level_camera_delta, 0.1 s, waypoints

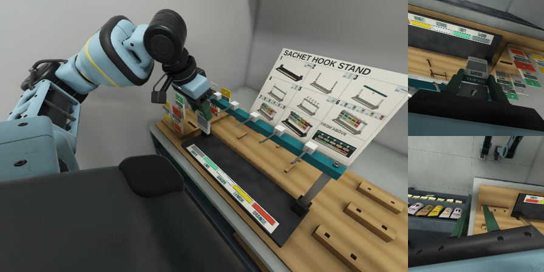R 314 229 -42, 0 100 0, -85 0 52, 32. L -8 254 397, 30 93 23, -62 0 78, 54. Base. Head 51 41. Camera 1298, 0 66 75, 100 0 0

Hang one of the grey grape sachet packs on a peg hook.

R501500500500500500500 L510502508500500500490 B500500500 E500500
